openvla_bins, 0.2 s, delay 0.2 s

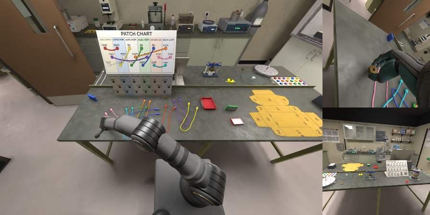R -359 136 736, -4 61 79, -66 -61 44, 20, tips 13 24 104, 20 57 105, 5 57 105. Base. Head 0 50. Camera 687, 0 -64 -77

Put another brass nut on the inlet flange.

160 108 125 128 136 135 17 128 128 128 128 126 127 128 128 128 128 128 128 128 128
